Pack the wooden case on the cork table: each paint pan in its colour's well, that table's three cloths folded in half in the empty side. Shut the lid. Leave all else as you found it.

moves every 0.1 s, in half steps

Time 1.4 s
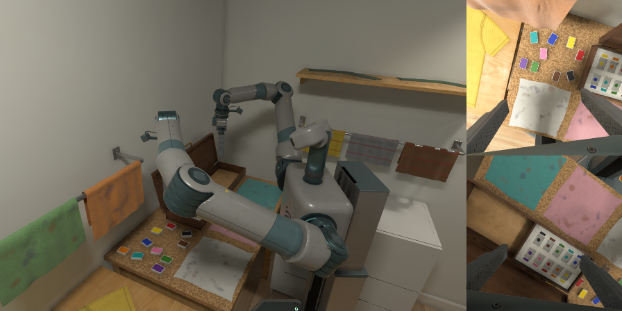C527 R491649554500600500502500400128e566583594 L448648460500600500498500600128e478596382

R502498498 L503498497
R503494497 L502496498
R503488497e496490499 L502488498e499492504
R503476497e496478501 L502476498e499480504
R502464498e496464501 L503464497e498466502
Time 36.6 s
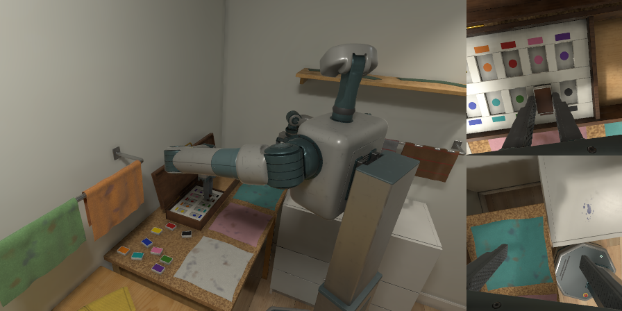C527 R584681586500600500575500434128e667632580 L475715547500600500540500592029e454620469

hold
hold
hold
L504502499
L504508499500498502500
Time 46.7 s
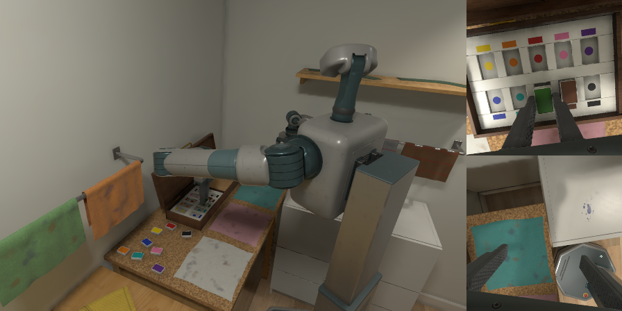C527 R584681586500600500575500434128e667632580 L471715536499600500539500592029e447618459

hold
hold
hold
hold
L499504496500500498500
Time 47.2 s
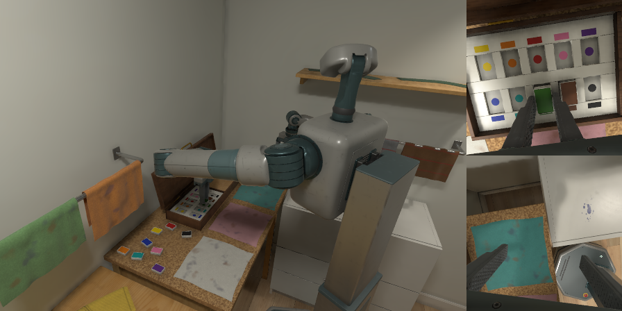C527 R584681586500600500575500434128e667632580 L471715536499600500539500592029e447619459

L499510494
L499514494498498498500
L499516496
L499514496
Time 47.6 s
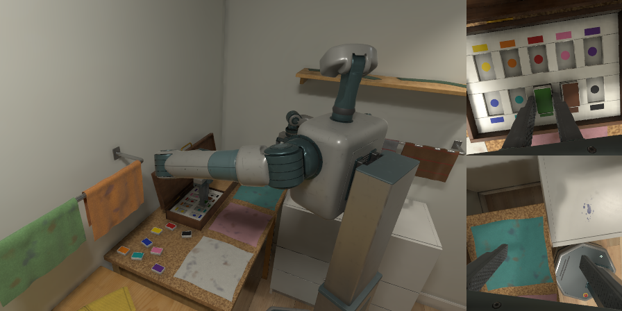C527 R584681586500600500575500434128e667632580 L470717536500600499539501592029e448620459

L499512496500500500500
L502508498
hold
L502502498
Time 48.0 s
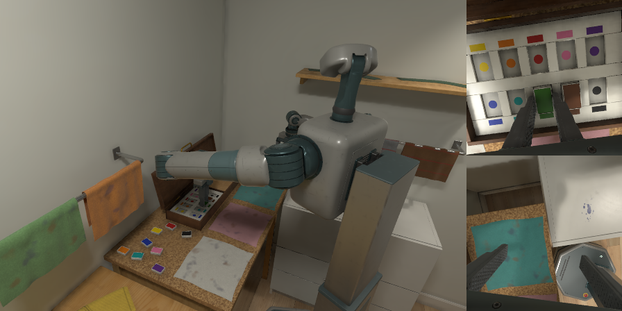C527 R584681586500600500575500434128e667632580 L470719536500600499539501592029e448621459

hold
hold
hold
L499498496500500500510
L499498496500500500508
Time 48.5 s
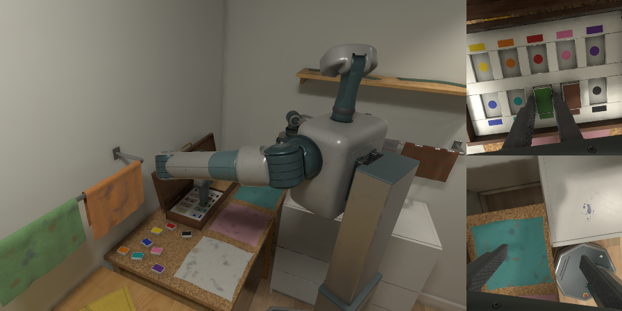C527 R584681586500600500575500434128e667632580 L470719536500600499539501592039e448622459

hold
L500498498
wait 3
L500488498
L499478496
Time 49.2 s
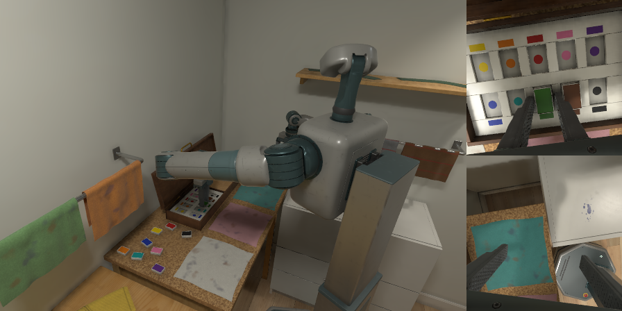C527 R584681586500600500575500434128e667632580 L470719536500600499539501592037e449621460

L499456494e492474500
L497440486e483462489
L487440458e469458462
L473452424
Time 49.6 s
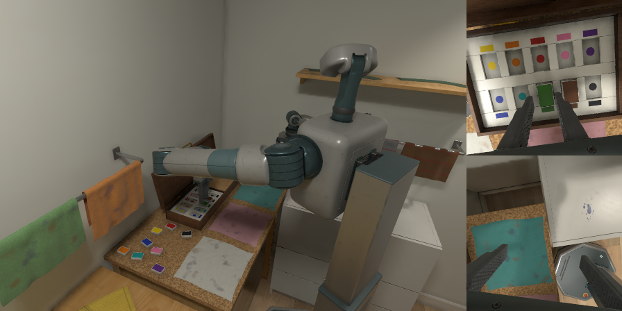C527 R584681586500600500575500434128e667632580 L470712535500600500539500592037e446616458

L461472394500502500500
L456486379
L454494373500502498500
L454498371500502498503e464488381
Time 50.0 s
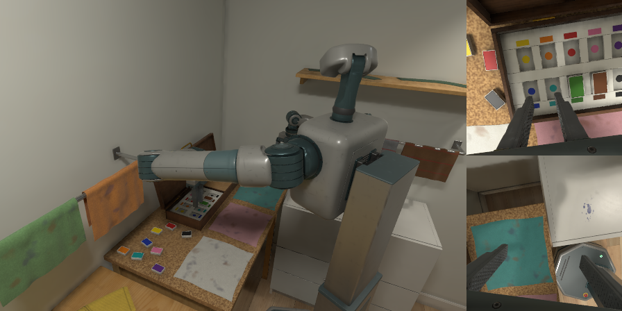C527 R583681586500600500575500434128e667632580 L463708517500600500540500592037e438613441

L454498371e468482380
L454498371
L454498371500502500500
L454498371
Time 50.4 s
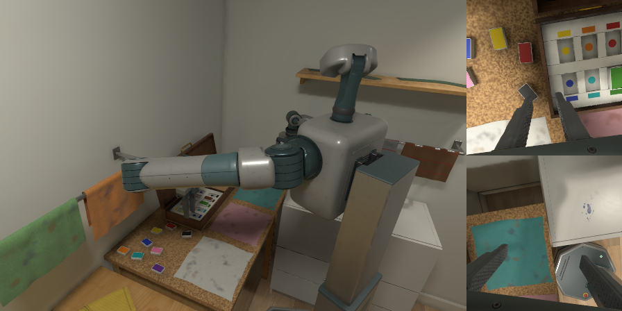C527 R584681586500600500575500434128e667632580 L456708498500600500540500591040e434610421

L454498371
L456500370498502500500
L454498371e505478380
L454498371498504500500e510474383
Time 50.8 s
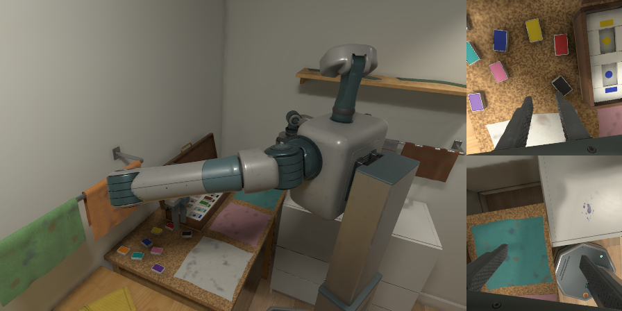C527 R583681586500600500575500434128e667632580 L449708477500600500542500591040e433608400

L454498371
L456498370
L456498370
L456502372500502500500
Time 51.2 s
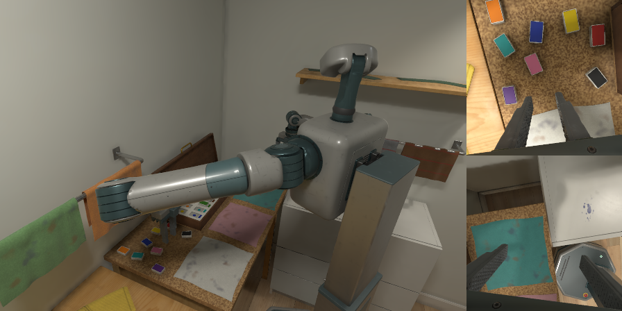C527 R583681586500600500575500434128e667632580 L441708457500600500543500590040e436604380

L459514384
L464532399
L477556431
L488574462
